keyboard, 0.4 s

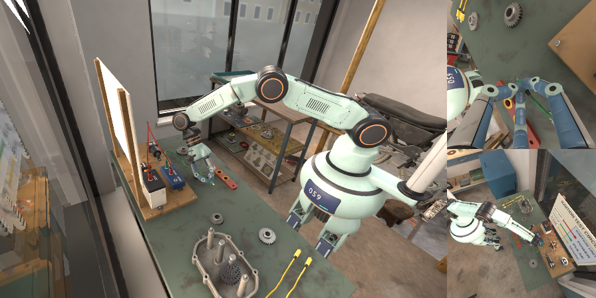R -2 567 641, 46 79 -41, -59 61 52, 2, tips 0 -4 142, 11 2 145, -12 4 145. Base. Camera 613, 5 55 84, 100 -9 0

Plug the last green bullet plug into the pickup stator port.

> a24 r42 w23 k2 q4 j8 x2 thumb 0 -2 2 index 1 1 1
